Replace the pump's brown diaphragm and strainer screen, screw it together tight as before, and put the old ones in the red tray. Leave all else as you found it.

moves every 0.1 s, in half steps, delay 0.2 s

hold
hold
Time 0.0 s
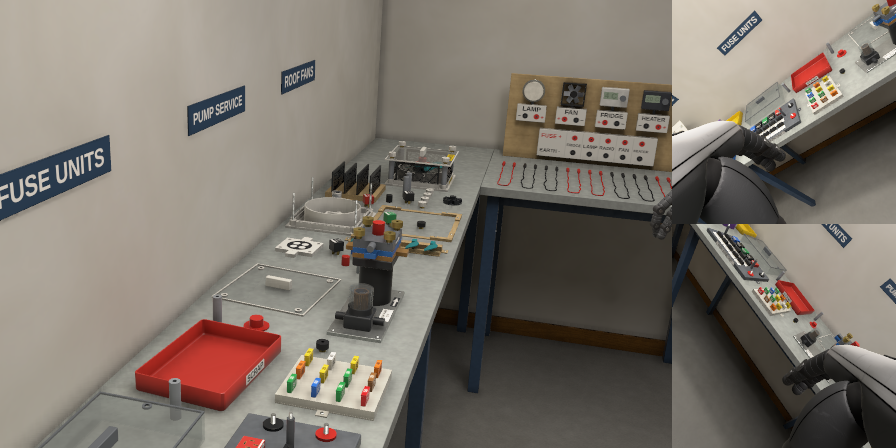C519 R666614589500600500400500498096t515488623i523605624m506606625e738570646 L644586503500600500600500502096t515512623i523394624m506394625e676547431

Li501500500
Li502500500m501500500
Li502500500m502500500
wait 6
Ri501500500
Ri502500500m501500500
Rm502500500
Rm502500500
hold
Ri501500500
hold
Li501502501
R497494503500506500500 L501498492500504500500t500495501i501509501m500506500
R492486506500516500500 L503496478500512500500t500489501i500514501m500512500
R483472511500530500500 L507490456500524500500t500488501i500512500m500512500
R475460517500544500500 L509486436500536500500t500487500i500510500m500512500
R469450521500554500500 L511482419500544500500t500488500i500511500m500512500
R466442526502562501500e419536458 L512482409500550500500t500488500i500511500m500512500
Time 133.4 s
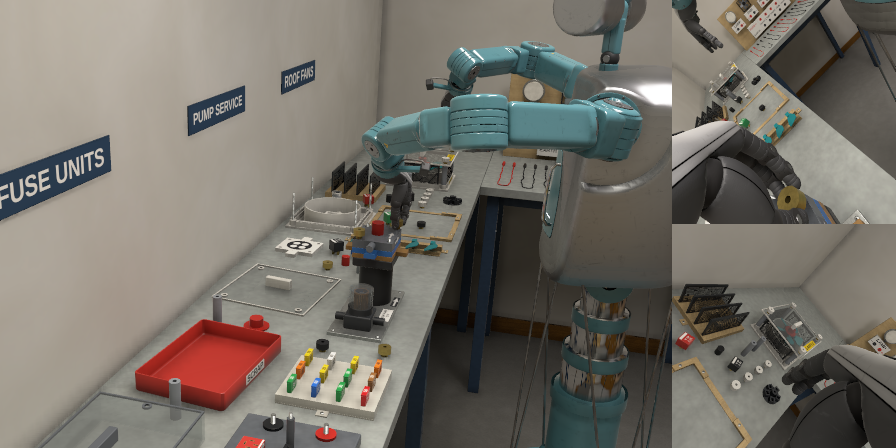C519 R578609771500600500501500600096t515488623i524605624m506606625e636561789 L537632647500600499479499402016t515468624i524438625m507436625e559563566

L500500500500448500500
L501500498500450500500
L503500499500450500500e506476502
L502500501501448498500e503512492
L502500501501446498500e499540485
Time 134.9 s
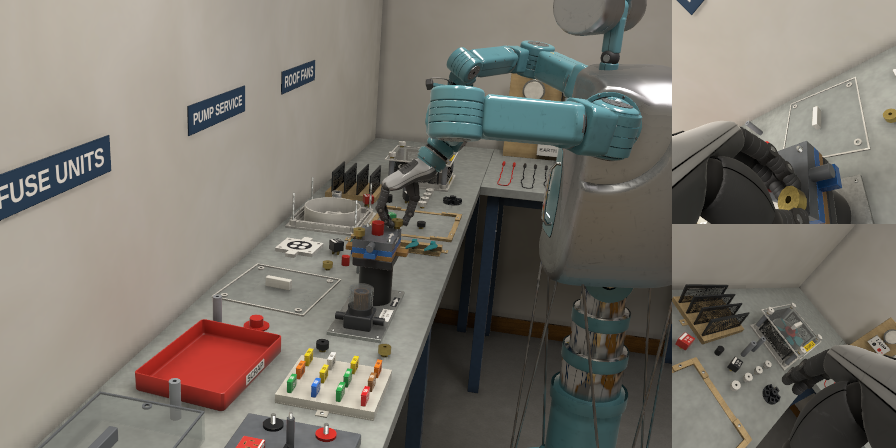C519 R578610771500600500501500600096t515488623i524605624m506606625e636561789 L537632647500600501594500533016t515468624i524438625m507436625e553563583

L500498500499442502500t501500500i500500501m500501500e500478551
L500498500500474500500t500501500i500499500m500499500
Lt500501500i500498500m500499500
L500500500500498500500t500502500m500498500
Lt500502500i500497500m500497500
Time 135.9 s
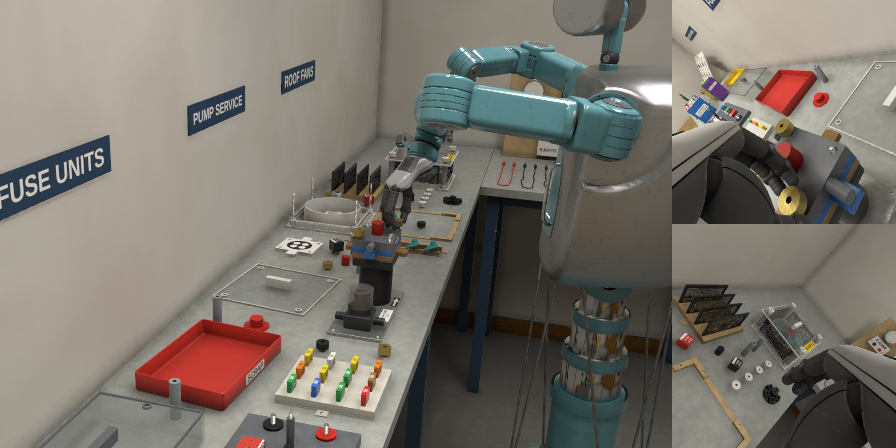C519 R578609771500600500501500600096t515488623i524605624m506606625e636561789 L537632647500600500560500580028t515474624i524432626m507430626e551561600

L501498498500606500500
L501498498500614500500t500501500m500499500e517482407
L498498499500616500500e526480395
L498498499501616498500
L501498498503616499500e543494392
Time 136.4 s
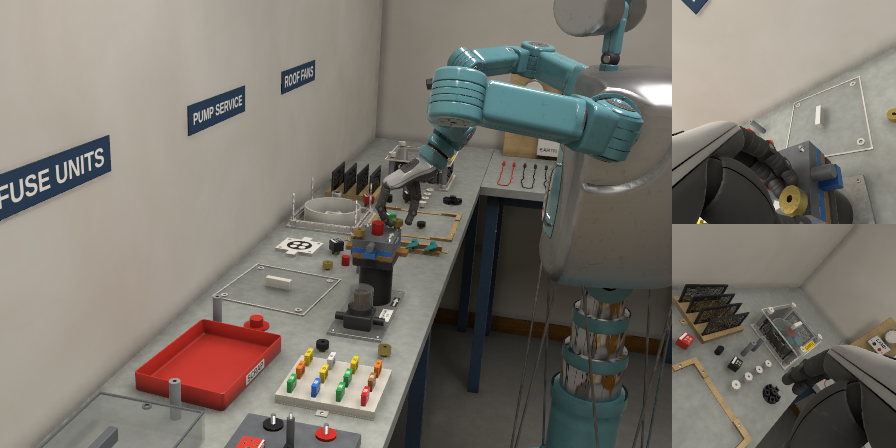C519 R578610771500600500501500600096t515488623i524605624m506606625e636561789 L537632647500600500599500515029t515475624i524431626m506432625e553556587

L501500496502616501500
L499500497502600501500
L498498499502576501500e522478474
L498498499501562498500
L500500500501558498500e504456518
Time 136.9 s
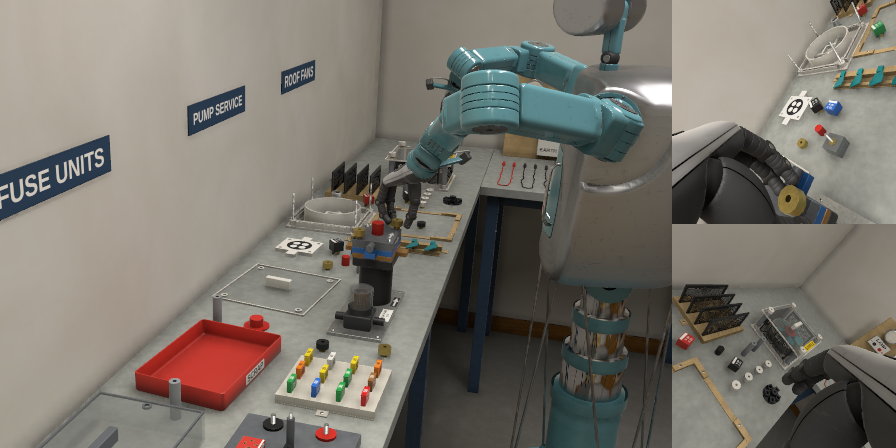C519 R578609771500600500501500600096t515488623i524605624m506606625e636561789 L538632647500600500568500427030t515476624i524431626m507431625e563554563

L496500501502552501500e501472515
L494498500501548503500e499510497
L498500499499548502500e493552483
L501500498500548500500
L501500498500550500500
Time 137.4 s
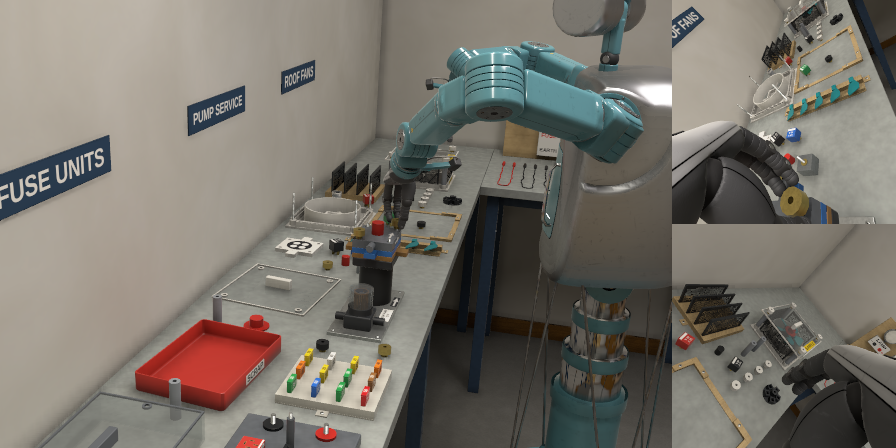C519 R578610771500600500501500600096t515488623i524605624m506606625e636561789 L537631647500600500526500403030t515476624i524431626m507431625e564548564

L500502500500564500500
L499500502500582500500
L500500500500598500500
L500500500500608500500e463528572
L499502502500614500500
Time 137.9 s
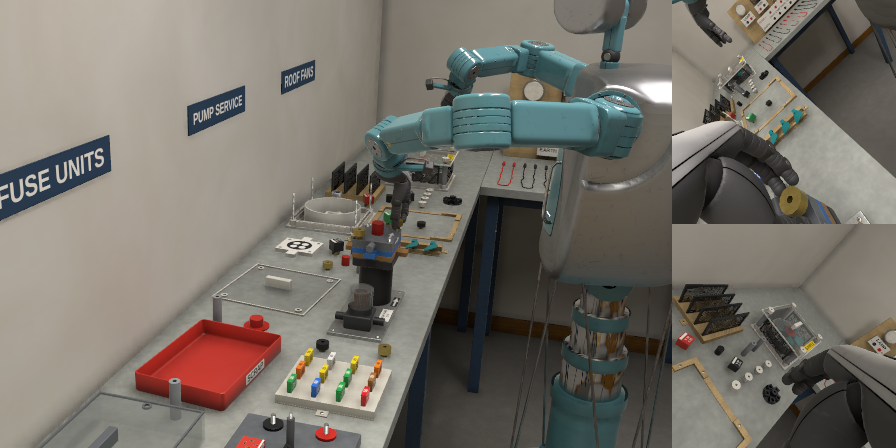C519 R578609771500600500501500600096t515488623i524605624m506606625e636560789 L537631647500600500467500405030t515476624i524431626m507431625e560562564

L499502502500616500500e465512602
L500502500500616500500
L500502500499616502500e481500604
L498504499497616503500
L498504499497616503500e497492583
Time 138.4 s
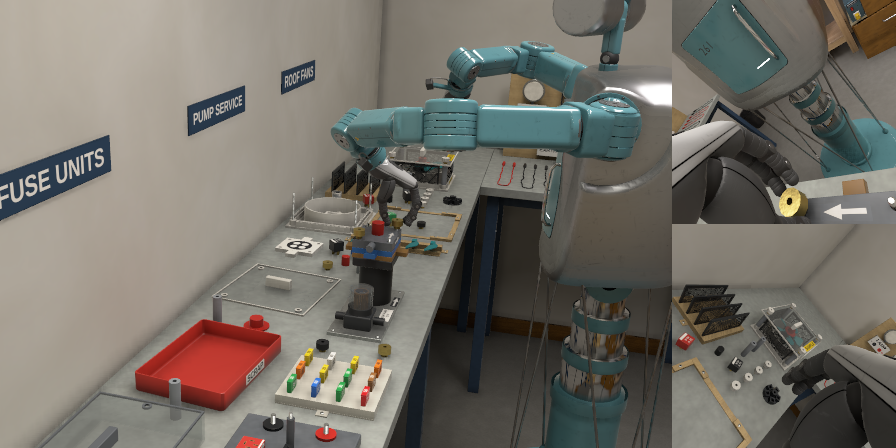C519 R578609771500600500501500600096t515488623i524605624m506606625e636561789 L537632647501600502402501479030t515476624i524431626m507431625e551568587

L498502499497598503500t501495500i500506500m500505500
L498500499499562502500
L498500499499530502500i500506500m500505500
Lt500496500m500505500
Lt500499499m500501499
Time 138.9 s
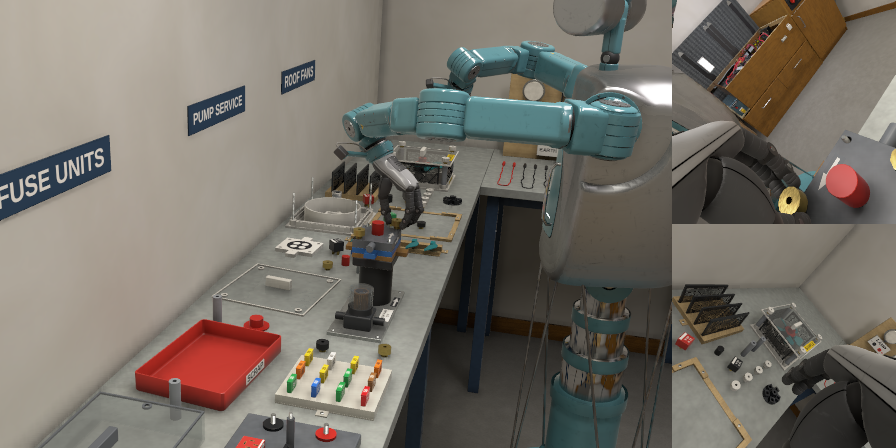C519 R578609771500600500501500600096t515488623i524605624m506606625e636561789 L537632647501600501417500555021t515472624i524436626m507435625e550567605

Lt500494498i499504498m500503498
Lt501488496i499507497m500505497
L500500500500494500500t501487497m499506498
L500500500500458500500t501492499i499504499m500504499
L501500498500414500500e498506455
L501500498500390500500t501493498
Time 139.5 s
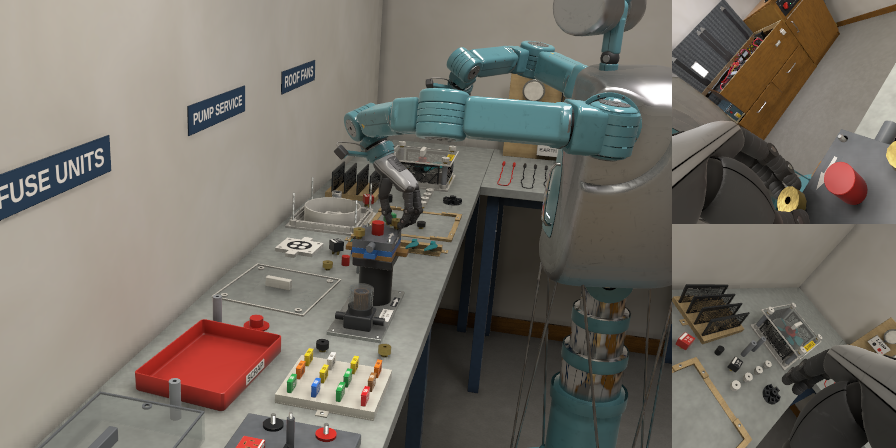C519 R578609771500600500501500600096t515488623i524605624m506606625e636561789 L537632647500600500417500556017t515469623i524439625m506437625e550567605

L501500498500386500500t501492498i499505499e505500417
L501500498500386500500t502490497m500505498
L501500498500384500500t502489497i499506498m499506498e523490396
L501500498503384499500t503488497
L501500498502384501500e536482402
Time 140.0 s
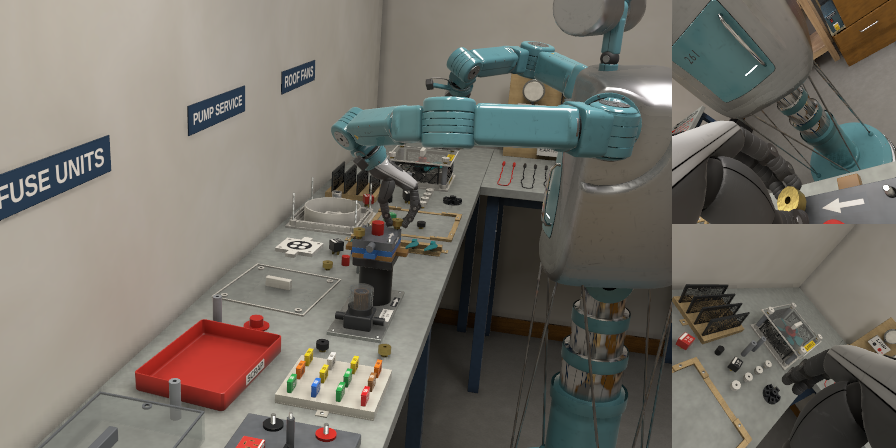C519 R578609771500600500501500600096t515488623i524605624m506606625e636561789 L537632647499600499405499469017t514469624i524438625m507437625e551568587

L501500498502388501500i498506498
L500500500500392500500e539462431
L500500500502410501500
L500500500502432501500
L500500500502444501500e514450496
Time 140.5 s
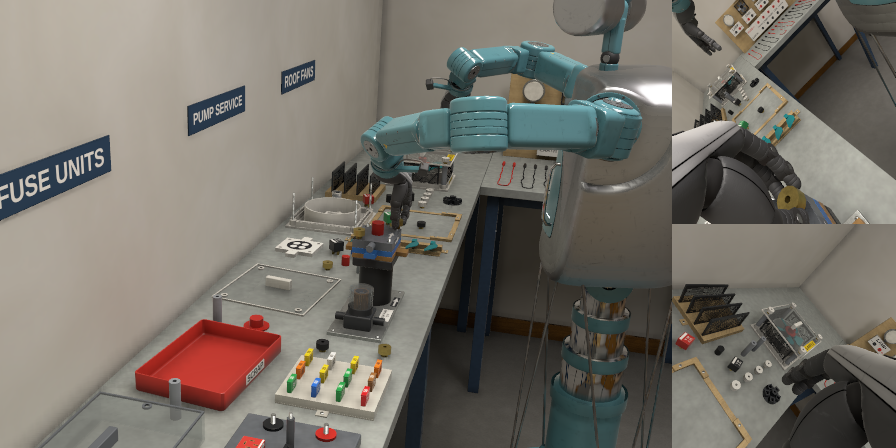C519 R578609771500600500501500600096t515488623i524605624m506606625e636561789 L537632647500600499477499403016t515468624i524438625m506437625e560562565

L500500500500448500500t501490497
L503500499500448500500e507466504
L503500499501446498500t500491497m501505498e505500491
L502500501501444498500t500490497e500534483
L500502500500444500500i499508498e495552484
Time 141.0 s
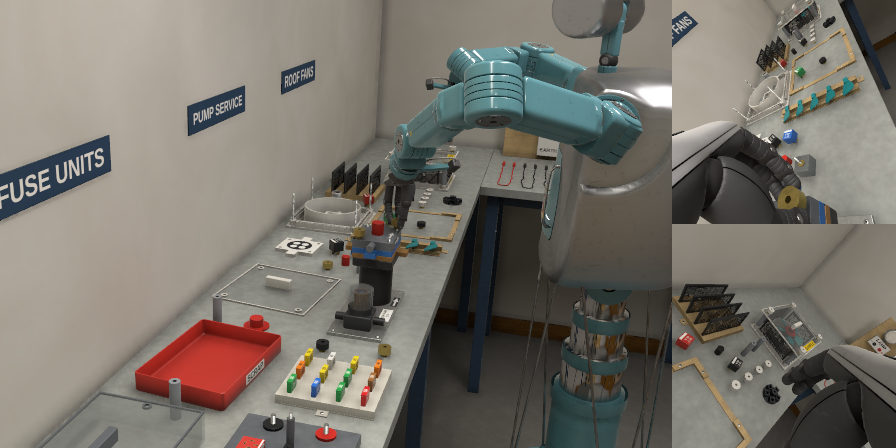C519 R578609771500600500501500600096t515488623i524605624m506606625e636561789 L537632647500600499531500405016t516469624i524438625m506437625e564551563

L500500500500438500500m500507497e494554492
L500502500500418500500
L499500502500396500500
L499500502500386500500
L500500500500384500500e456510599
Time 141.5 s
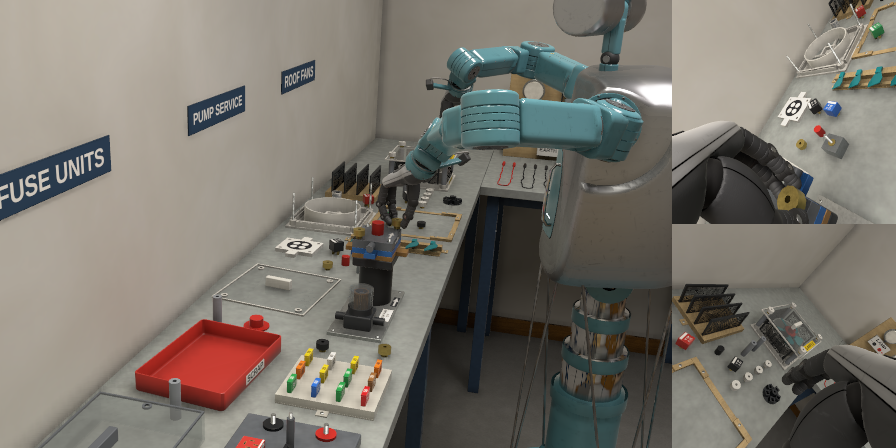C519 R578610771500600500501500600096t515488623i524605624m506606625e636561789 L537632647501600500578500437016t515469624i524438625m506437625e562561562

L500500500498384499500e461498614
L499500502497384501500
L499500502498384499500e480496607
L500500500498392499500t502488497i499506498m500505498e492470599
L500494500498426499500e499466565
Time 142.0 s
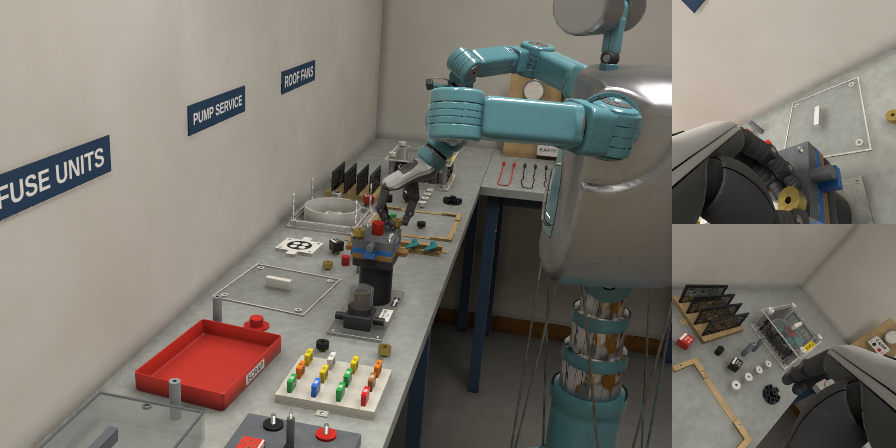C519 R578609771500600500501500600096t515488623i524605624m506606625e636561789 L537632647500600501594500535016t515469624i524439625m506437625e552564586

L502490501498462499500e502478532
L501494498500486500500e502488513
hold
hold
L501496503
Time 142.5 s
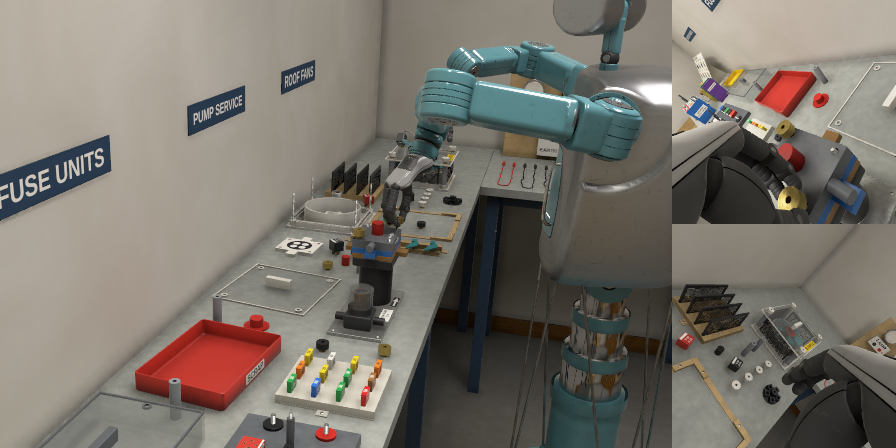C519 R578609771500600500501500600096t515488623i524605624m506606625e636561789 L537631647500600500560500580016t515469624i524439625m507437625e551558600

L500478500e505476504
L497456497500504500500e510454497
L487434489500516500500e515444475
L474426476500530500500e517450449
L456440462500548500500e520466422
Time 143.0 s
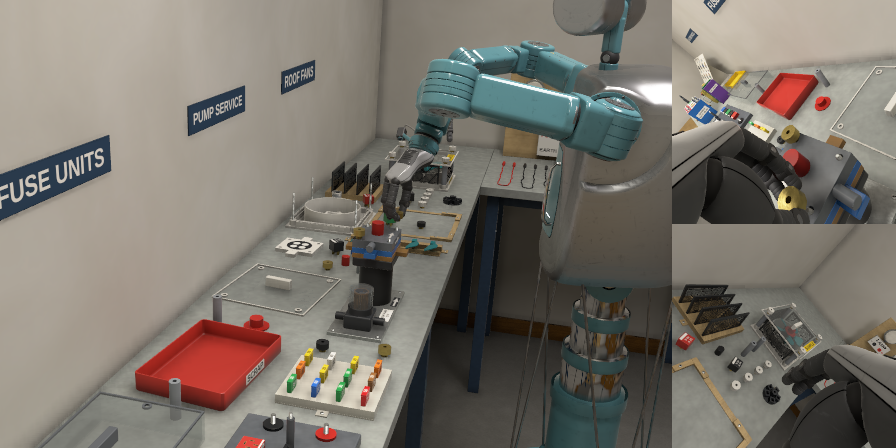C519 R578609771500600500501500600096t515488623i524605624m506606625e636561789 L537626647500600500561500579016t515469624i524439625m507437625e552553600

L442464453500562500500e522490400
L438492447500568500500e524516388
L436510446500570500500
L436526446500570500500
L438534447499570502500
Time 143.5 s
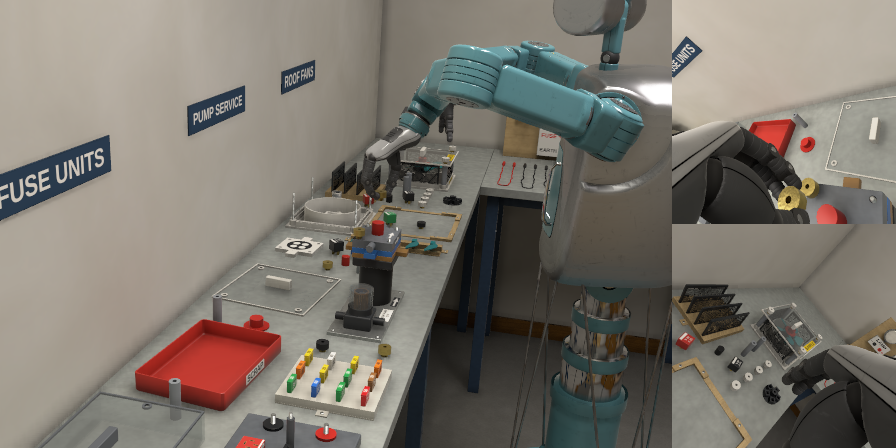C519 R578609771500600500501500600096t515488623i524605624m506606625e636561789 L525614638500600501589500545016t515469624i525439625m507437625e557547579

L439544450499570502500
L441554450500568500500e533536440
L443562451501566498500e522530461
L444568453503562499500
L448570459502556501500
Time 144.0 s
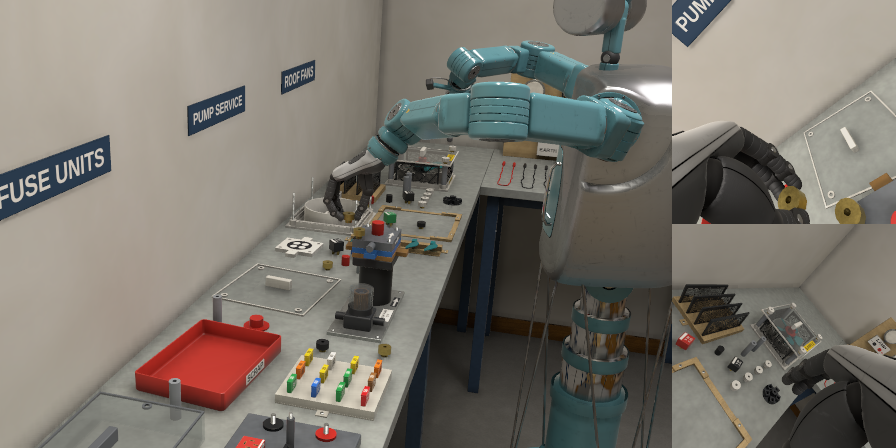C519 R578609771500600500501500600096t515488623i524605624m506606625e636561789 L509624624500600500599500484016t515469624i525439625m507437625e566557557

L456572462502548501500
L459576467501544503500
L460586469499542502500e486580516
L463596473499538502500e488600523
L474604476499530502500
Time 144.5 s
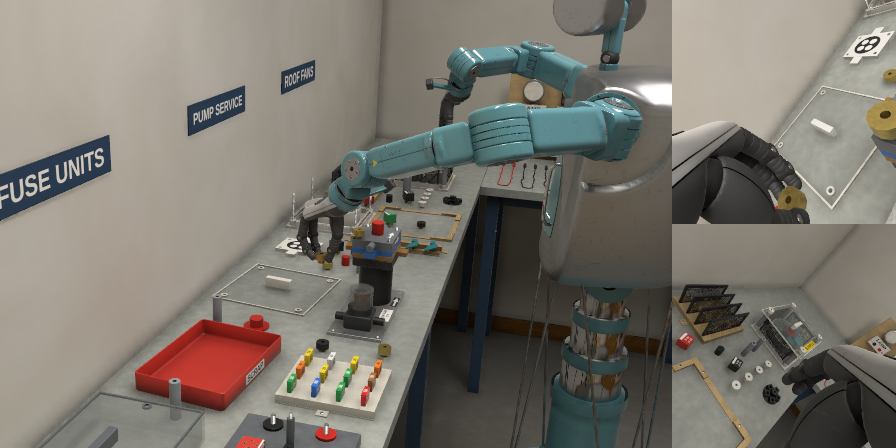C519 R578609771500600500501500600096t515488623i524605624m506606625e636561789 L496642613501600501580500440016t515469624i525439625m507437625e566567555

L484598484499522502500
L494576494
L499554497499504502500
L498538499
L500528500t501493498i499504499m500503499
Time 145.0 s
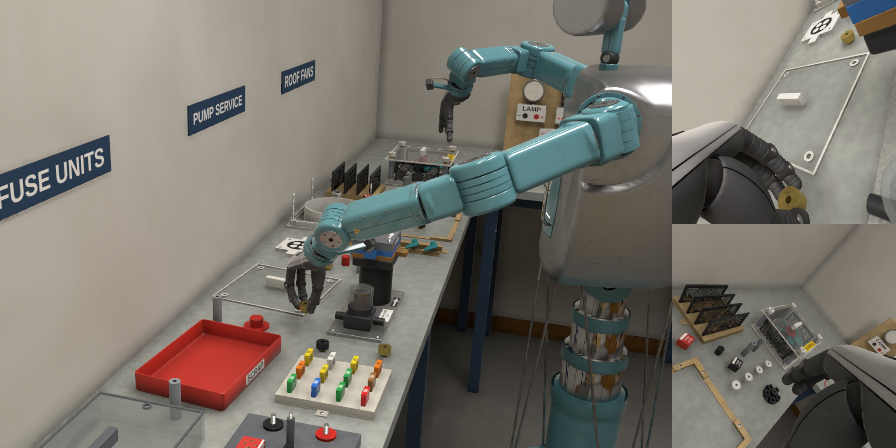C519 R578609771500600500501500600096t515488623i524605624m506606625e636561789 L490667608501600501564500423016t515469624i525439625m507437625e563588563

Lt500499500i500501500m500501500
Lt500501500i500499500m500499500
L500498500t500501500i500498500m500498500
Lt500502500i500498500m500498500
Lt500502500i500497500m500497500
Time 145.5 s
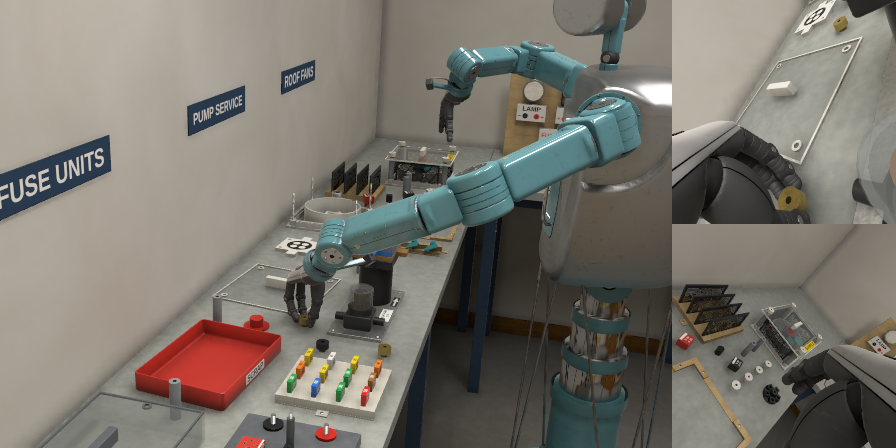C519 R578609771500600500501500600096t515488623i524605624m506606625e636561789 L490672608500600500563500423018t515470624i525438626m507436625e563592566

Lt500505500i500494500m500495500
Lt500504500i499495500m500496500
hold
L500496500
L500482500
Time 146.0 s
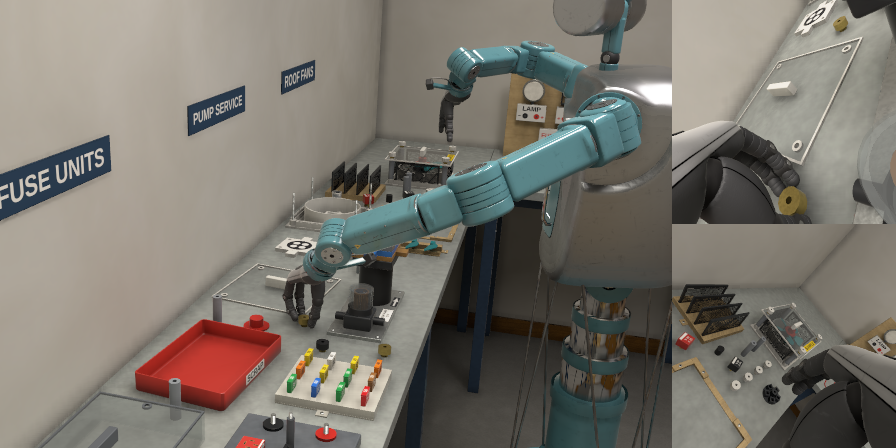C519 R578609771500600500501500600096t515488623i524605624m506606625e636561789 L490672608500600500563500423029t515475624i525431626m507431625e563592566

L500464500500502500500
L504444501500506500500e500462481
L507430504500512500500
L513420513500530500500
L519416519501548498500
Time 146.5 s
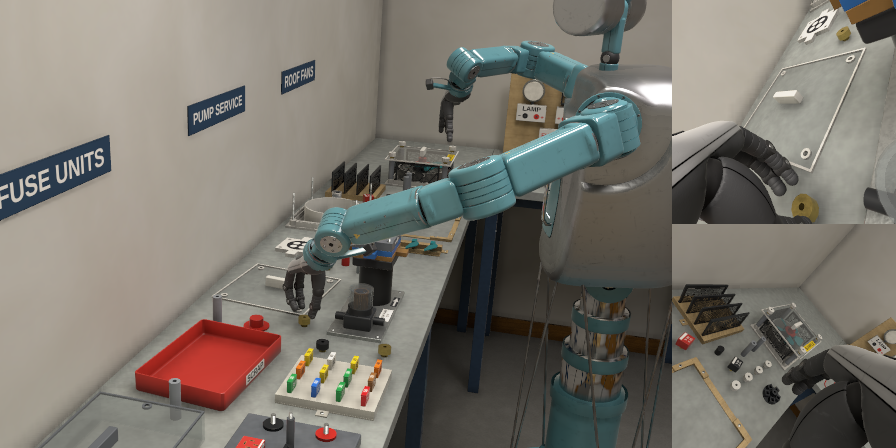C519 R578609771500600500501500600096t515488623i524605624m506606625e636561789 L490665608500600500562500421030t515476624i524431626m507430625e563588563

L524420523501560498500
L528428524500568500500
L531436527500572500500e479478531
L530440529500574500500
L530446529500574500500
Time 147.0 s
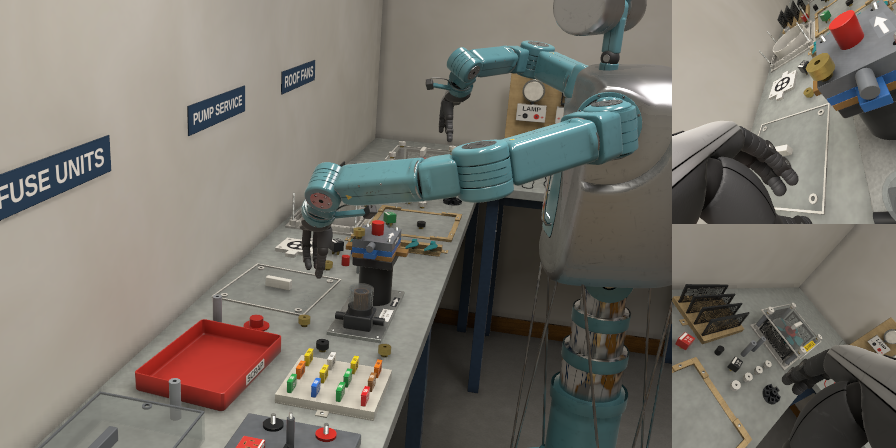C519 R578609771500600500501500600096t515488623i524605624m506606625e636561789 L495645613500600500523500403030t515476624i524431626m507430625e562581563

L530450529499574497500
L532454530499576497500
L532458530500578500500
L534464531500578500500e479478569
L534466531498578499500e482476572
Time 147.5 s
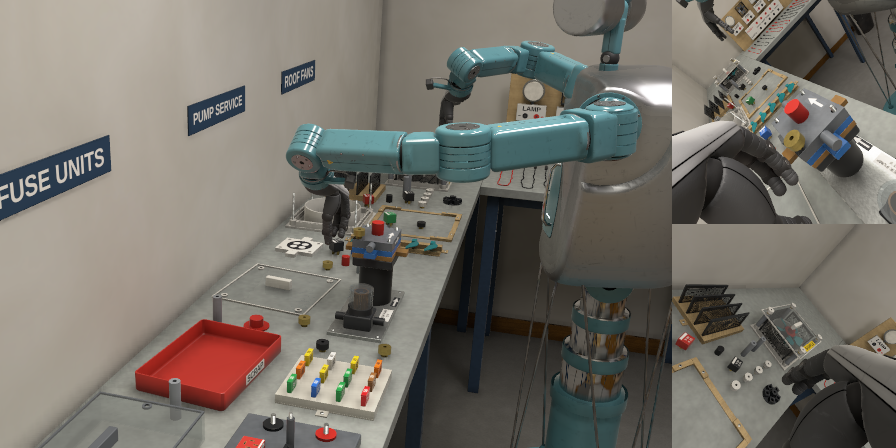C519 R578609771500600500501500600096t515488623i524605624m506606625e636561789 L503630621500600500457500410030t515476624i524431626m507430625e555576576

L534472531498578499500e485480569
L532482530498578499500
L529498527500574500500
L526514524500562500500
L518532515500538500500
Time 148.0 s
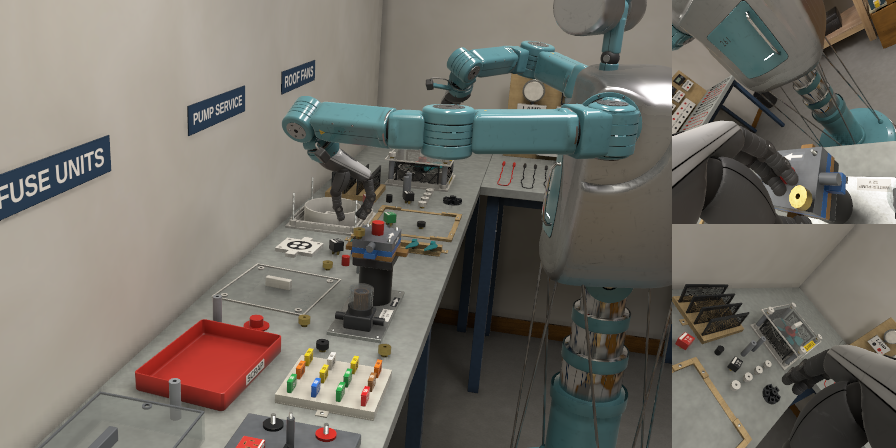C519 R578610771500600500501500600096t515488623i524605624m506606625e636561789 L512622628500600500408500460030t515476624i524431626m507430625e551572593

L508544507500518500500t500496500i500504500m500503500
L501546503t500495500i500506500m500505500
L500538500t500495500i500506500
L500520500t500496500i500506500m500505500
Lt500496500m500505500
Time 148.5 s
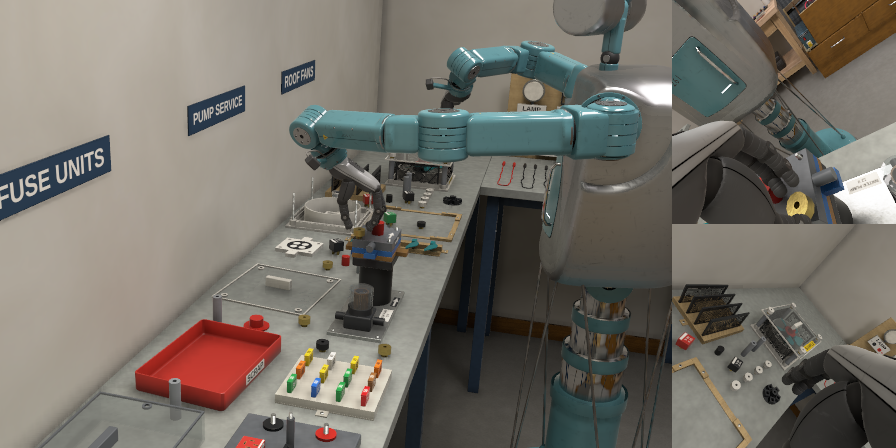C519 R578609771500600500501500600096t515488623i524605624m506606625e636561789 L516631632500600500400500492024t515473624i524434626m507433625e550576599

Lt500495499i499503499m500502499
Lt501484495i498508497m499507497
Lt503473489i498513495m499512494
Lt503472488i498514495m499514494
Lt503472488i498515494m499515493
L500500500500470500500
L502500501500426500500m500515494e504498432
